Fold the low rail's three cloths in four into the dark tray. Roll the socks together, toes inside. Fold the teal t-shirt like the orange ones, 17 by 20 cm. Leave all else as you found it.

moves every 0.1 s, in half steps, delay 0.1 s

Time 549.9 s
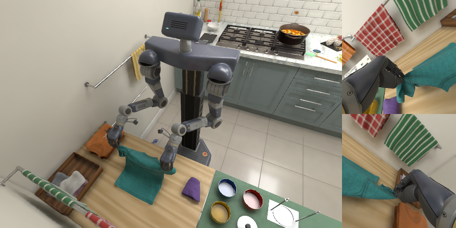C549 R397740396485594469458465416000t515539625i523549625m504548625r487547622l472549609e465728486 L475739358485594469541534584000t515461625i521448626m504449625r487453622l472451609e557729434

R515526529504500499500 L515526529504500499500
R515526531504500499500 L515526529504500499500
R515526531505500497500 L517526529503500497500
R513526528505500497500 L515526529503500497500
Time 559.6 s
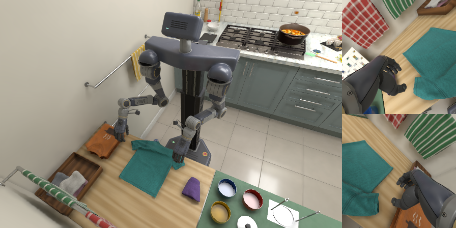C549 R406744416498600492473492404042t515518624i521575625m504575625r488576622l472578609e467728487 L496744378495600493559509580042t515482624i521425625m504425625r488425622l472422609e567725451

L503498503
B501499500
B508495500
B520488500
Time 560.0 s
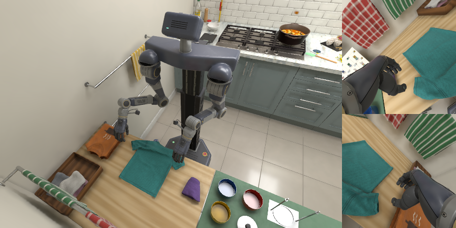C549 R406743416498600492472492404042t515518624i521575625m504575625r488576622l472578609e467728487 L496743378495600493559509580042t515482624i521425625m504425625r488425622l472422609e567725451

L495502497 B533480501
B542474501
B545472501
B542474501
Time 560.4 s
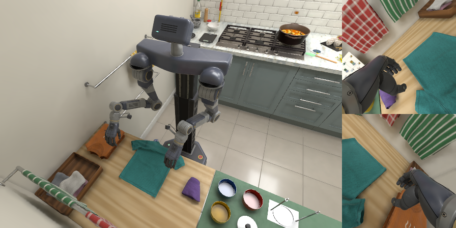C549 R391744406498600492473492404042t515518624i521575625m504575625r488576622l472578609e454728478 L481744368495600493558509581042t515482624i521425625m504425625r488425622l472422609e554725443

B533480501
B521487500
hold
hold
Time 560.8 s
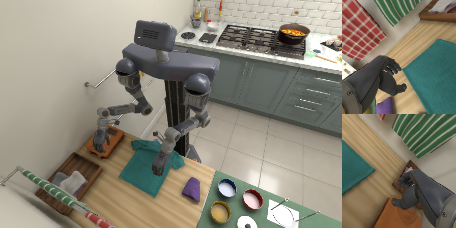C549 R377744397499600492473492404042t515518624i521575625m504575625r488576622l472578609e439728469 L467744359495600493558508581042t515482624i521425625m504425625r488425622l472422609e539725434

hold
hold
hold
hold
